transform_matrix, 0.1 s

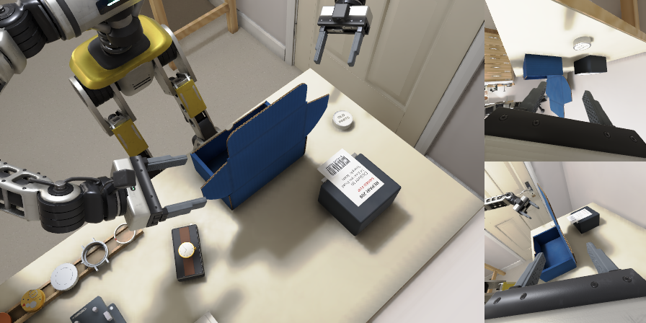R 543 -143 1055, 20 88 -42, 97 -25 -7, 80. L 470 307 985, 48 -79 -38, 87 39 29, 70. Camera 887 -253 1682, -43 28 -86, 63 77 -6
right matrix: 0.170 0.965 0.199 0.543 0.395 -0.252 0.883 -0.143 0.903 -0.071 -0.424 1.055; gripper: 0.080
left matrix: 0.077 0.873 0.482 0.470 0.475 0.393 -0.787 0.307 -0.876 0.290 -0.385 0.985; gripper: 0.070

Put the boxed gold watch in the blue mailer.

right matrix: -0.183 0.979 0.091 0.548 0.667 0.055 0.743 -0.160 0.722 0.197 -0.663 1.022
left matrix: 0.440 0.836 0.328 0.485 0.598 -0.001 -0.801 0.294 -0.670 0.548 -0.501 0.973
